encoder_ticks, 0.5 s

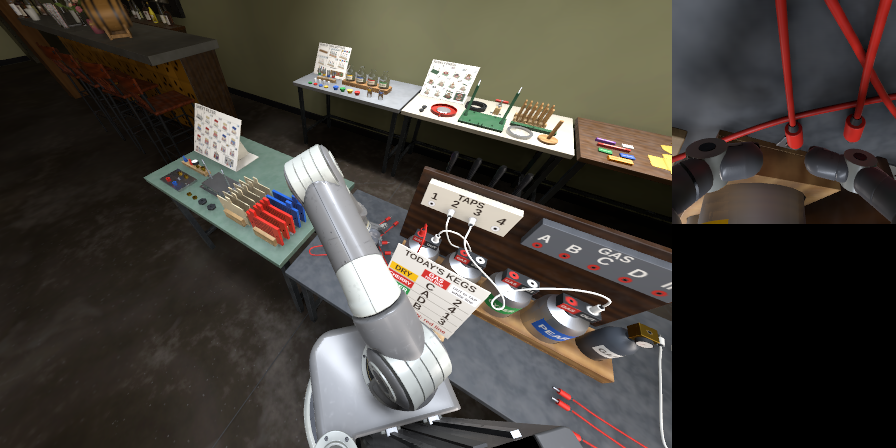R joints -23 56 -31 110 -15 32 20, 520 -163 812, -12 -48 -87, 95 -31 4, 29, tips 0 -27 158, 30 125 157, 0 25 160, -30 125 157. Torso joints 804. Base. Camera 14 143 1669, 62 -12 -77, -19 -98 0
1788,2688,1694,3297,1876,2408,2270,29,0,-27,158,30,125,157,0,25,160,-30,125,157,804,0,0,2048

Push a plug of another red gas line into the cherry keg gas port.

1841,2743,1695,3243,1912,2425,2302,30,0,-28,158,30,125,157,0,26,160,-30,125,157,804,0,0,2048
